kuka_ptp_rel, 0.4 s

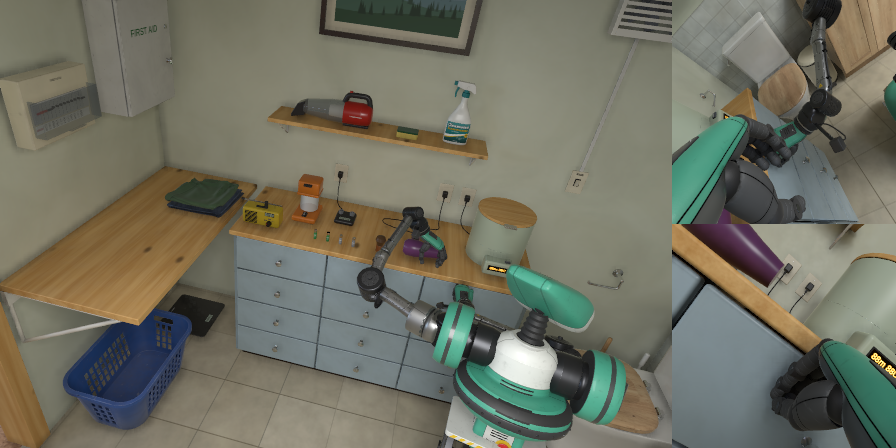R joints 77 -11 -90 65 -16 -63 91, 626 235 778, 63 15 -77, 74 18 64, 0, tips 15 43 124, 21 53 126, 4 50 124, -13 51 121, -28 53 110. L joints 98 78 -56 91 122 -97 -54, 472 362 1009, 1 0 -100, -24 97 0, 43, tips 15 -18 124, 21 -76 125, 4 -76 125, -12 -77 122, -28 -79 109. Torso joints 142. Base. Camera -1009 222 2011, 80 30 -52, 40 -91 10

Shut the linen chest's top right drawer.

R: PTP_REL {A1 0.14, A2 -0.61, A3 0.21, A4 -1.56, A5 0.05, A6 0.98, A7 0.03}
R: GRIP(0.1)
L: PTP_REL {A1 -0.02, A2 -0.06, A3 -0.02, A4 -0.13, A5 -0.03, A6 -0.02, A7 -0.08}
L: GRIP(43.7)
